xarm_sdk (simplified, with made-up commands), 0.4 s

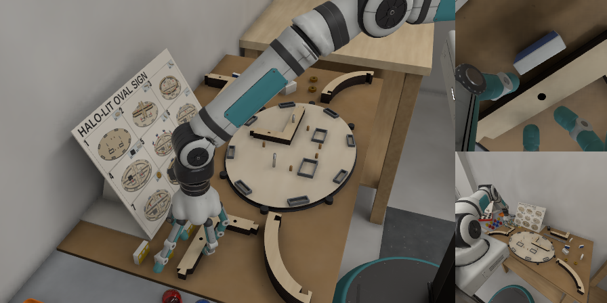R 626 401 31, 0 1 -100, -99 10 0, 49, tips 0 -32 147, 113 -36 129, 19 26 147, -19 27 146, -113 -36 129. Base. Camera 377 1045 786, 22 -77 -60, -96 -27 -1
arm.set_servo_cartesian([625.7, 400.9, 31.1, -179.9, 0.3, -96.0])
arm.set_gripper_position(264)
arm.move_thumb(0.0, -32.4, 146.8)
arm.move_index(113.0, -36.5, 129.1)
arm.move_middle(19.2, 26.1, 146.6)
arm.move_ring(-19.3, 26.7, 146.4)
arm.move_little(-113.0, -36.5, 129.1)
base.move(0.0, 0.0, 0.0)

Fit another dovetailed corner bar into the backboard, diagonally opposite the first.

arm.set_servo_cartesian([625.6, 401.1, 21.5, -179.7, 0.4, -95.9])
arm.set_gripper_position(263)
arm.move_thumb(0.0, -32.5, 146.8)
arm.move_index(113.1, -36.4, 129.2)
arm.move_middle(18.9, 26.7, 146.7)
arm.move_ring(-19.1, 26.4, 146.3)
arm.move_little(-113.1, -36.4, 129.2)
